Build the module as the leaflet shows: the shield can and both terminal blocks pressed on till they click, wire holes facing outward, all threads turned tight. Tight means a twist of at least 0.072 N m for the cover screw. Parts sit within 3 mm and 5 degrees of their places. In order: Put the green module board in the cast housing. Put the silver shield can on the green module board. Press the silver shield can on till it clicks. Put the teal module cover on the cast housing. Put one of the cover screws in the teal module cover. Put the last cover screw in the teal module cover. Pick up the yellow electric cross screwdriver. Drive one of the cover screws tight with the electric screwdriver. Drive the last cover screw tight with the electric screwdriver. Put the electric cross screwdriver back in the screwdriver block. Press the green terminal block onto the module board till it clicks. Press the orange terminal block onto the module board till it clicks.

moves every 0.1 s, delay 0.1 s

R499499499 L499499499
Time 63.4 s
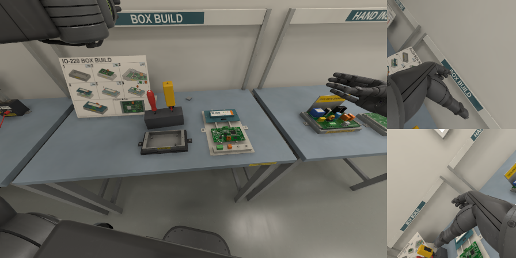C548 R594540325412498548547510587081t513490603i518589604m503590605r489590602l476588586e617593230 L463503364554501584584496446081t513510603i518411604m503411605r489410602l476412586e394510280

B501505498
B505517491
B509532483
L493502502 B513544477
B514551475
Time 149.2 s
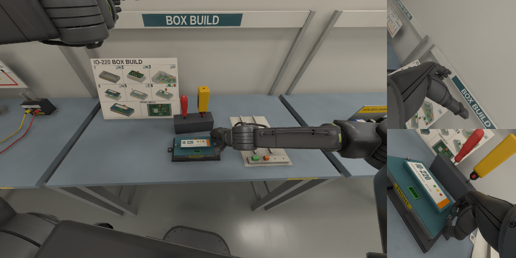C548 R526615334497600508466492594008t515524591i516553592m505536560r492534554l482533548e603551284 L463503363554501584584496446081t513510603i518411604m503411605r489410602l476412586e394510280

R500494499
R500484499
R500471497
R499459493499501500500e501472496
R498446491499502499500e500465495
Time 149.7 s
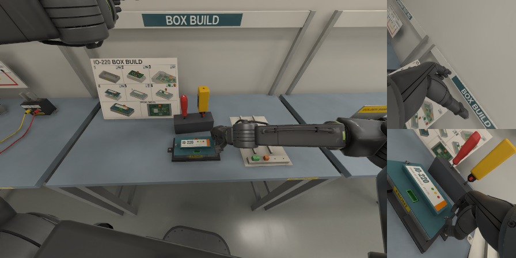C548 R526611334497600508466492594008t515525591i515554592m505536562r492534555l482533550e604549283 L463503363554501584584496446081t513510603i518411604m503411605r489410602l476412586e394510280

R497433490499504499500e498456493
R495423494498505499500e495452492
R493417500498506499500e489451493
R491416510497507499500e482454497
R488418520497507499500e475458501
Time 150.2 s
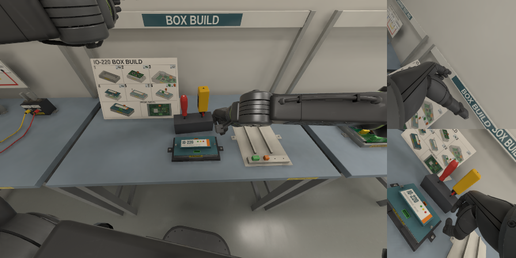C548 R524584332498600506471493595008t515525591i515554592m505536562r492534556l482533550e603531280 L463503363554501584584496446081t513510603i518411604m503411605r489410602l476412586e394510280

R487423531497507499500
R485428541498507500500e460464508
R484440552498507500500e453470512
R482456561499506500500e446482520
R484482562499505500500e448499525
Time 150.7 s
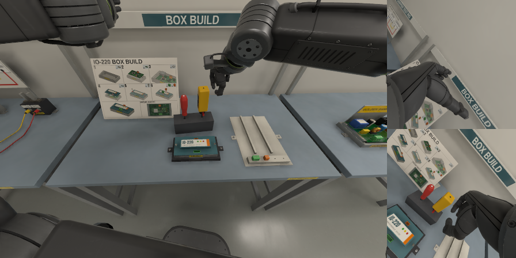C548 R519554345500600502480498598008t515525591i515554592m505536562r492534556l482533550e589515283 L463503363554501584584496446081t513510603i518411604m503411605r489410602l476412586e394510280

R487511554500504500500
R493530541500504500500
R497536528
R500529517
hold
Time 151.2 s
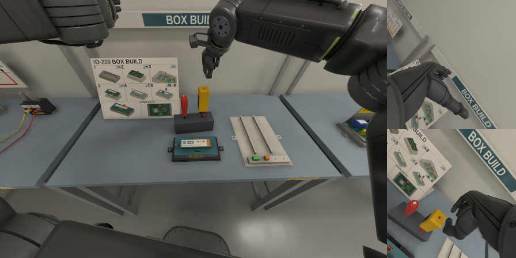C548 R514555366500600499486501599008t515525591i515554592m505536562r492534556l482533550e574518291 L463503363554501584584496446081t513510603i518411604m503411605r489410602l476412586e395510279

R501508502
hold
hold
hold
hold
